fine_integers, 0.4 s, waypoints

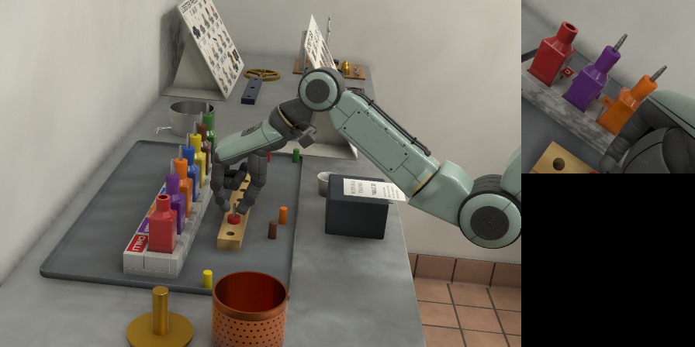R 690 -131 61, 5 0 -100, 100 -1 5, 1, tips 20 42 149, 21 72 150, 8 52 89, -14 49 80. Base. Camera 567 943 594, 7 -91 -40, -99 -10 6
69044,-13063,6123,22011,21859,572,60,1968,4226,14879,2123,7158,14993,780,5234,8943,-1356,4860,7969,0,0,0

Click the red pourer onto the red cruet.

69067,-13073,5828,22005,21852,577,0,1975,4921,14883,2186,6538,15000,744,5238,8962,-1354,4859,7914,-1,0,2
